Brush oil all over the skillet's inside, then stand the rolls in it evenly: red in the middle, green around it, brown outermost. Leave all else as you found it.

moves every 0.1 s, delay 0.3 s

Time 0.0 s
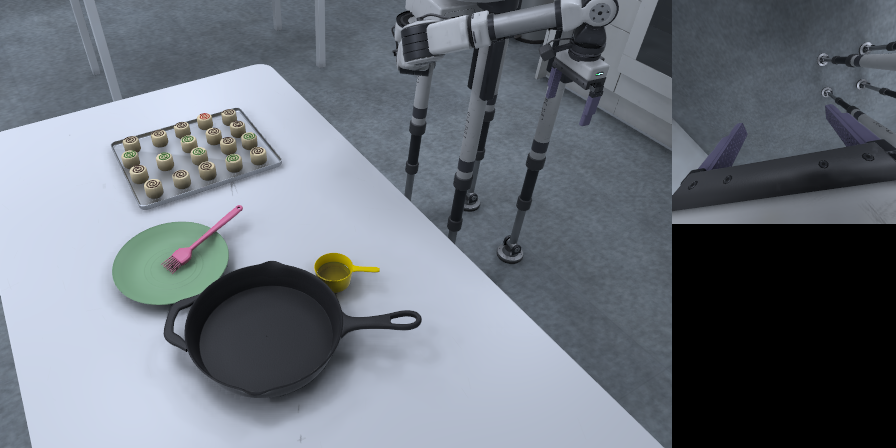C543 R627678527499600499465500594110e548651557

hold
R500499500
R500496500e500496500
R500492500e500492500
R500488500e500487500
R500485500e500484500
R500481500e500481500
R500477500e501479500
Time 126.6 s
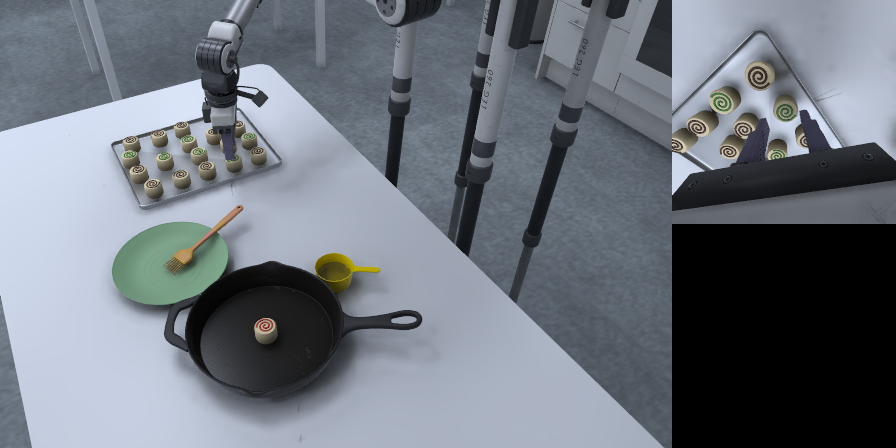C543 R439701520500600500510500401044e475611598

R500509500
hold
hold
hold
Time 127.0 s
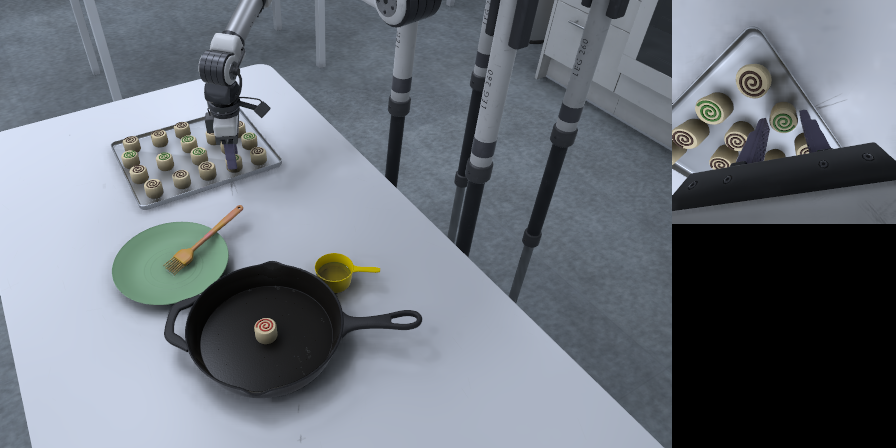C543 R440707520500600500510500401044e474615597

R500500500500500500492
hold
hold
hold
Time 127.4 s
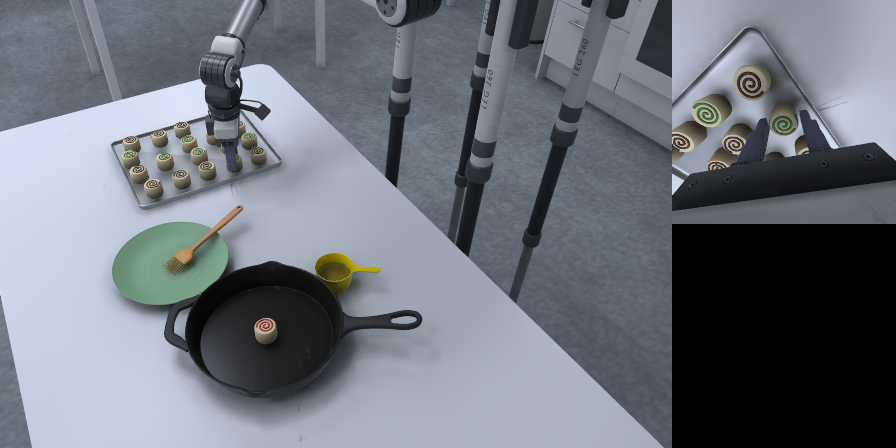C543 R440708520500600500510500401044e474615597

hold
hold
hold
hold
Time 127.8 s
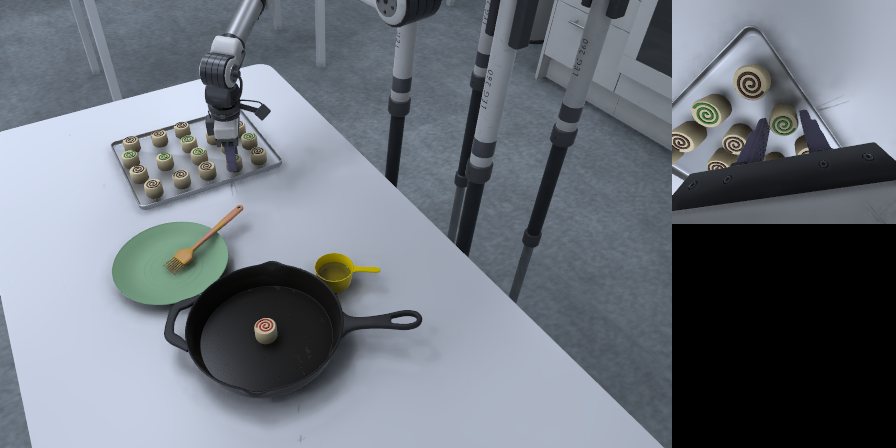C543 R440708520500600500510500401044e474615597

hold
hold
hold
hold
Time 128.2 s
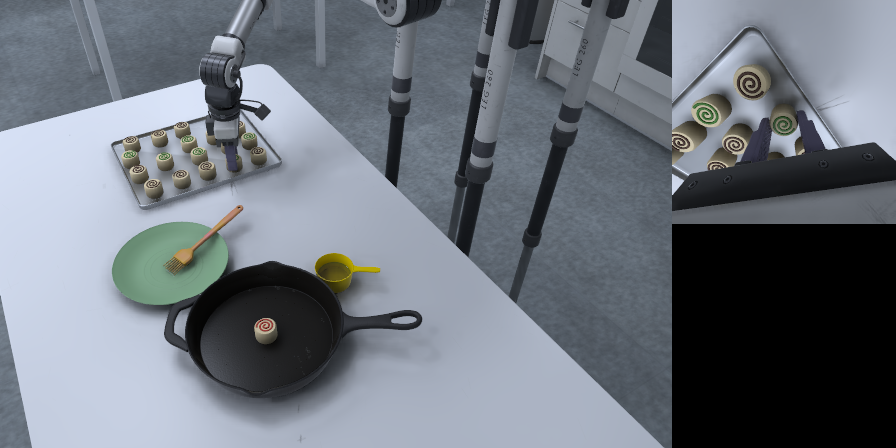C543 R440708520500600500510500401036e474615597

hold
hold
R500499500
R499498500
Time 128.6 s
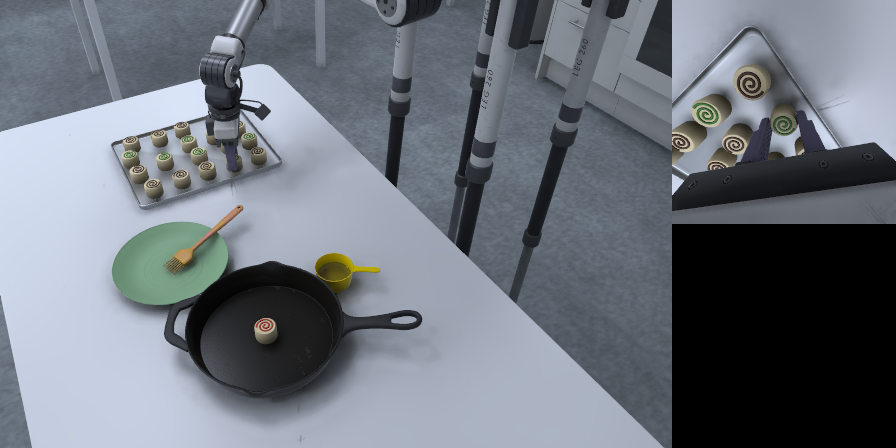C543 R440708520500600500510500401036e474615597

R499493500
R500486500
R501472496
R502455488
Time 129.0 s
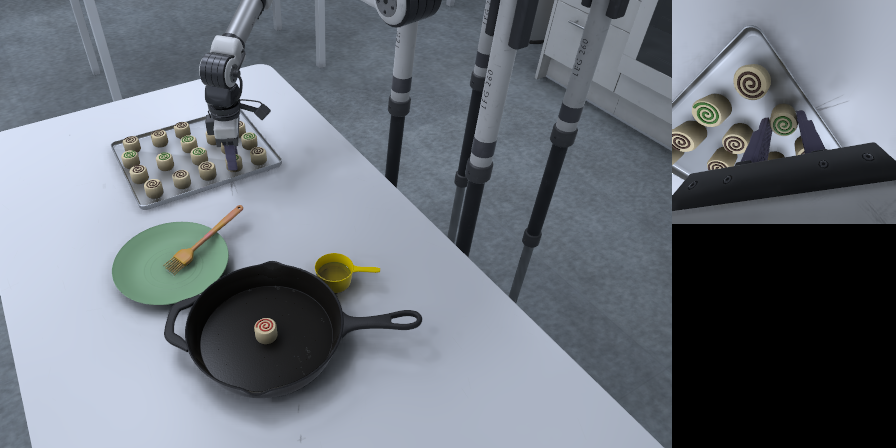C543 R440708520500600500510500401036e474615597

R504455472
R508472452
R510490436
R510498431
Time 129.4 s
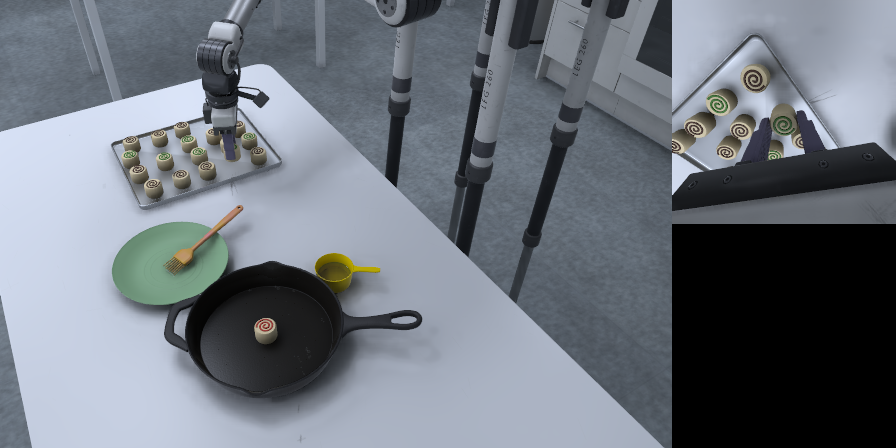C543 R440697518500600500510500401036e474609597

R510500431e460511442
R510500431e465511441
R510499431e470512437
R510500431
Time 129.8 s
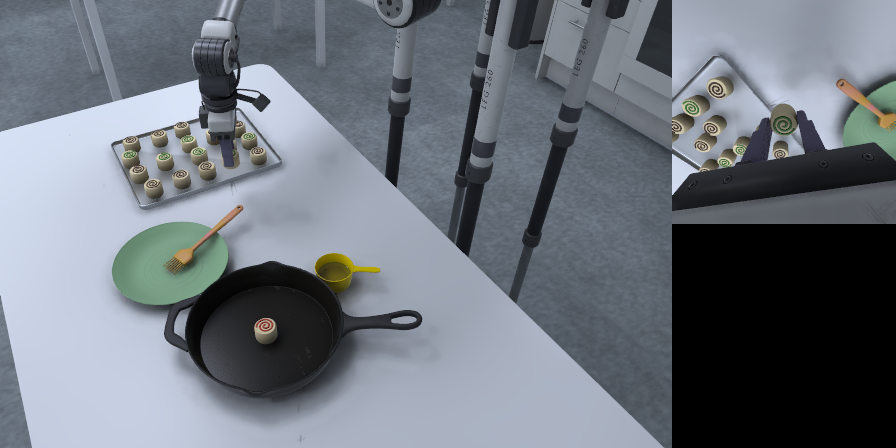C543 R443690495500600500510500401036e460607581

R510499432
R510499432
R510499432
R510499431
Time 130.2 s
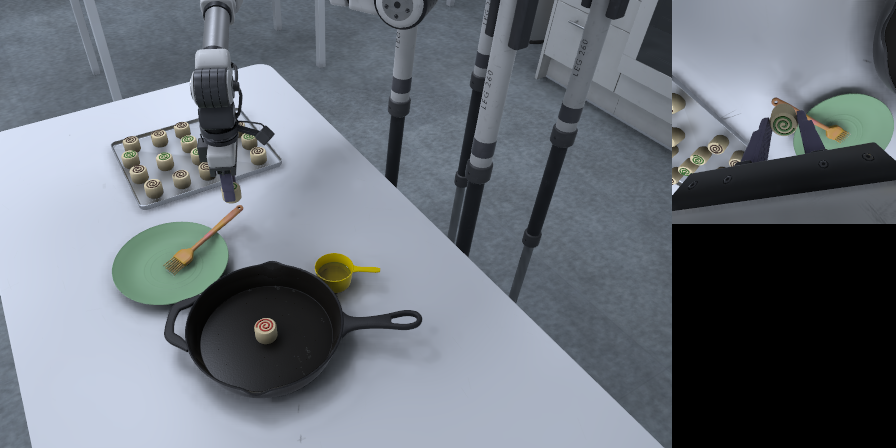C543 R447690468500600500510500401036e447611556

R510499431
R510499431
R510499432
R510499432
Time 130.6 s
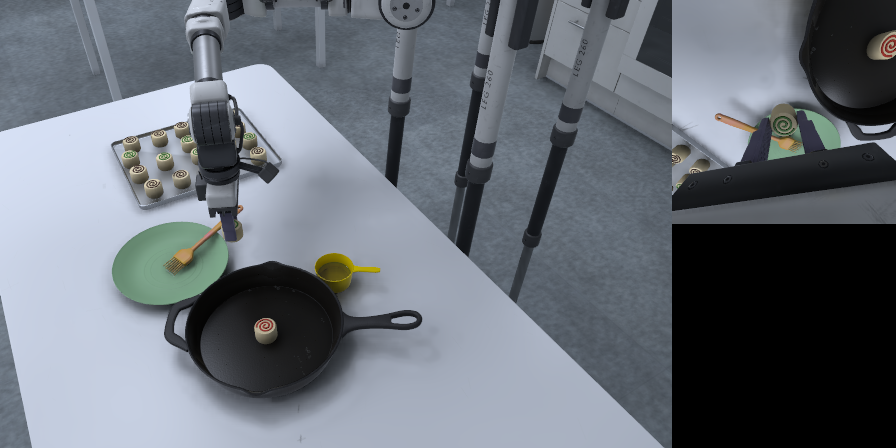C543 R451690440500600501510501401036e443614529

R509505438
R507515447
R504520464
R501516483
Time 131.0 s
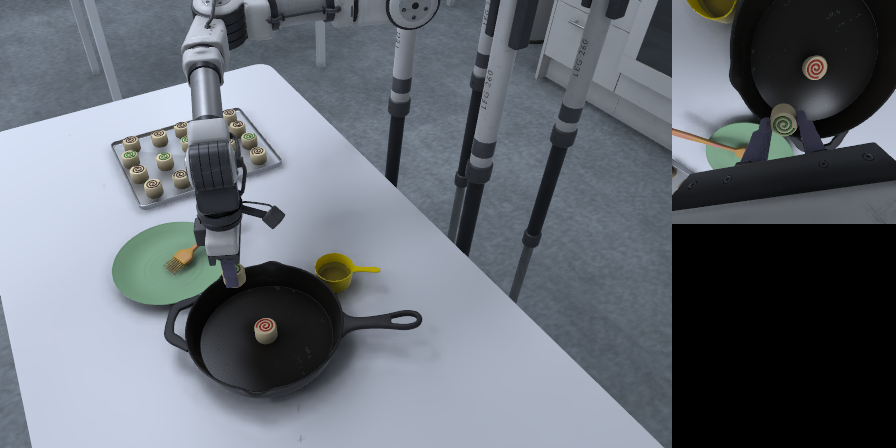C543 R456689412500600501510501401036e447616501

R498508496
hold
R499501501
hold
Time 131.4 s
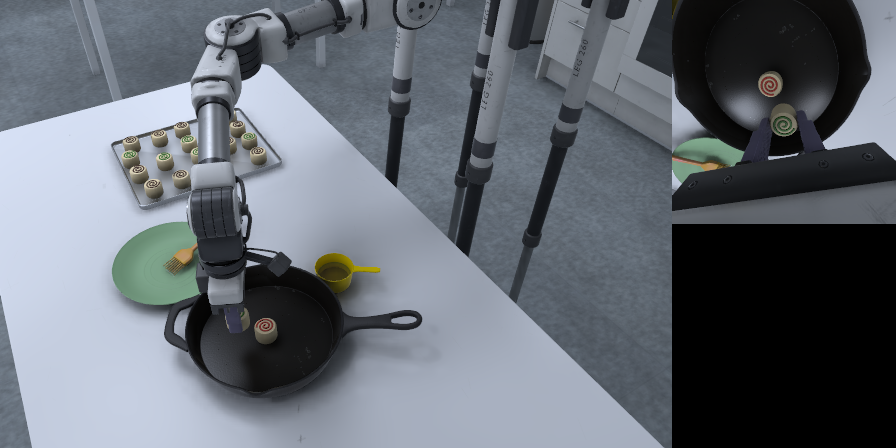C543 R458696396500600501510501401036e454620485

hold
hold
hold
R500509500
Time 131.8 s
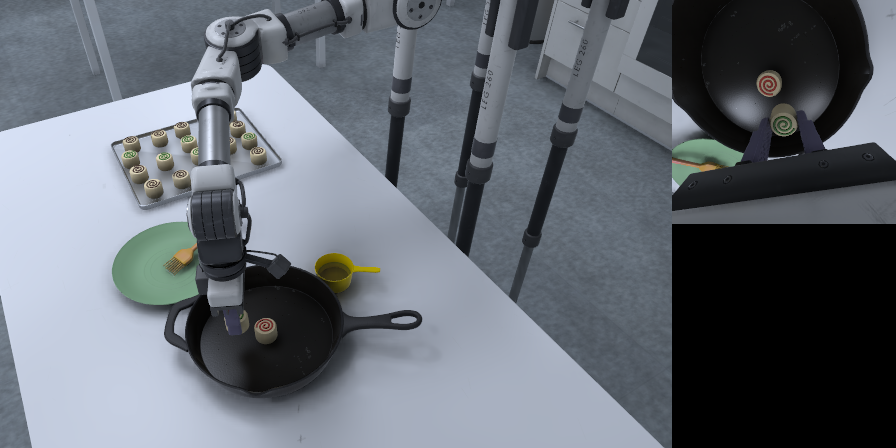C543 R458696397500600500510500401036e454620486

R499519500
R499526501
R499525500
R500521500
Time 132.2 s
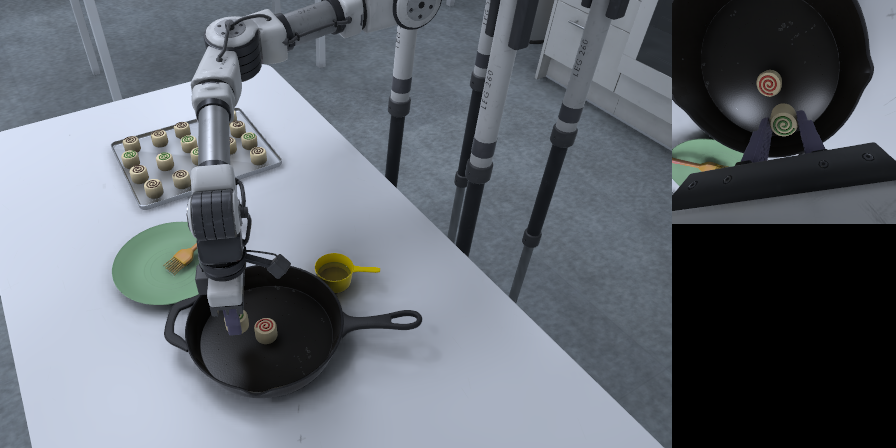C543 R458697397500600500510500401036e454621486

R500514500
R500506500
hold
hold
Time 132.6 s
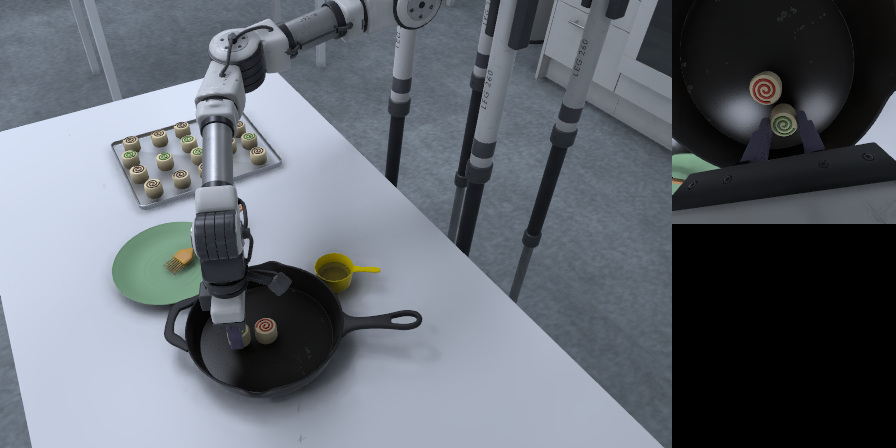C543 R458707397500600500510500401036e455626485

R500501500500500500508
hold
hold
hold
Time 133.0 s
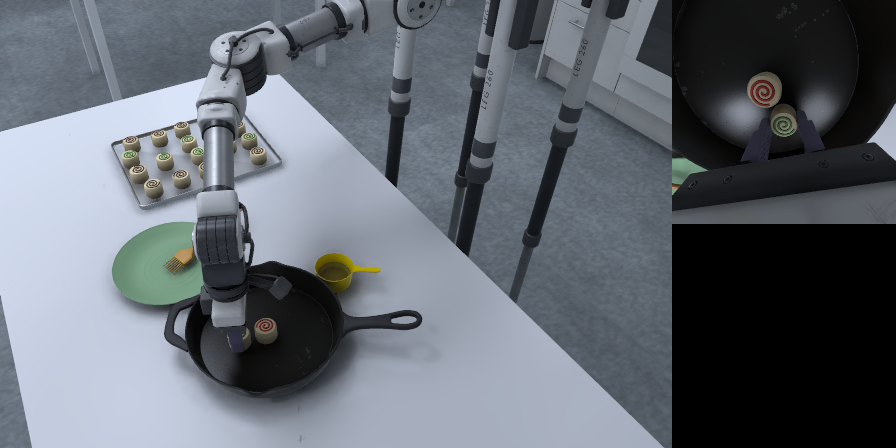C543 R458709397500600500510500401036e456627485

hold
hold
hold
hold
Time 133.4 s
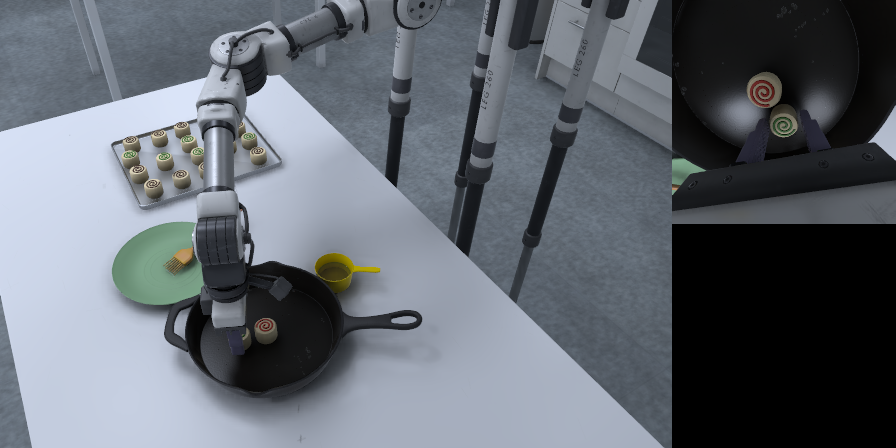C543 R458709397500600500510500401044e456627485

hold
R500499500
R500497500
R500481501500499500500
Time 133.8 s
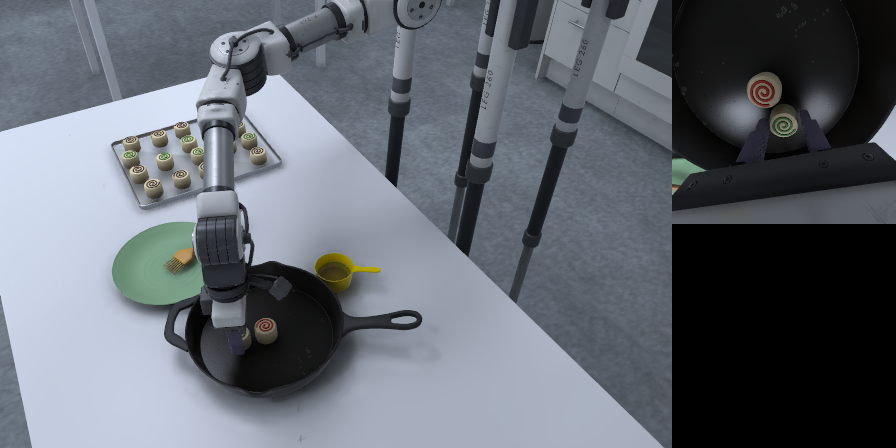C543 R458709397500600500510500401044e456627485

R499460503
R494456519500495500500
R487471542500490500500
R481489560500487500500e476494559
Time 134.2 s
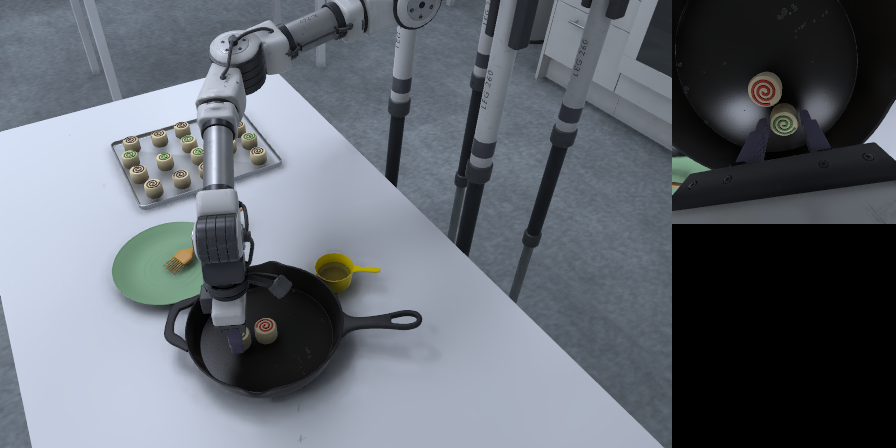C543 R458707397500600500511500401044e455625485

R479497566500485499500e479497565
R480500567500485499500
R480501567501484500500
R480500567501484500500
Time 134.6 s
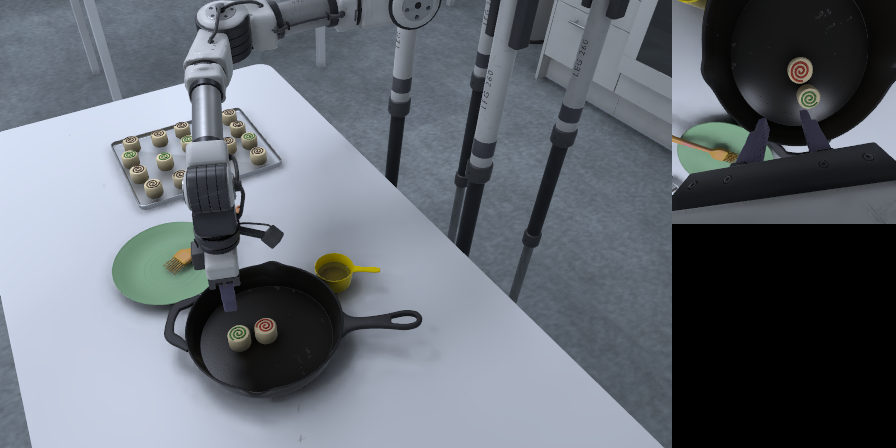C543 R453694411499600500522500402044e448618500

R480501568501484500500
R480501567500485500500
R480501567500485500500
R480500567501485500500
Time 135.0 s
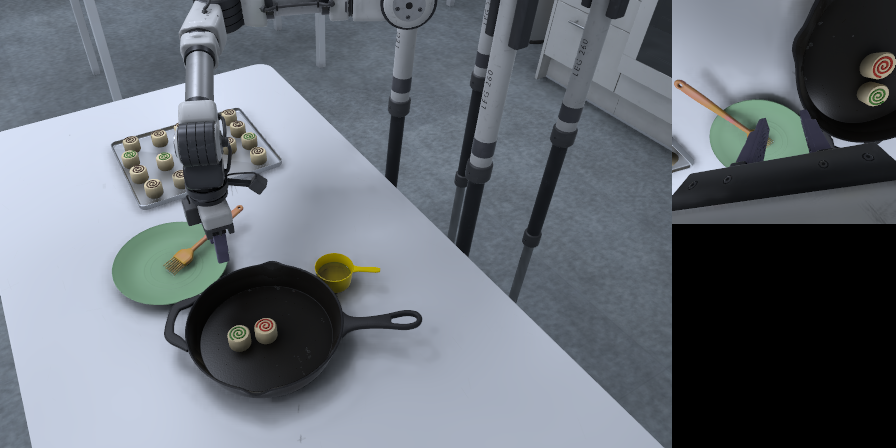C543 R445693438500600500543500410044e443616527

R480500567501485500500
R480500566500485499500
R480500566500485499500
R480500566500484500500
